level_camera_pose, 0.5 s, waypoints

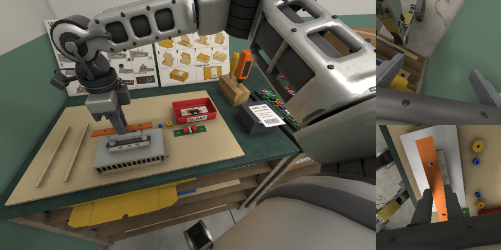R -180 272 269, 0 100 0, -22 0 97, 21. L -313 163 -289, 0 100 0, -86 0 -51, 110. Base. Head -30 45. Camera 408, 0 70 71, 100 0 0
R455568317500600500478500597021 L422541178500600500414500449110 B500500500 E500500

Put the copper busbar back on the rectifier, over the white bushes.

R455573317500600500477500597000
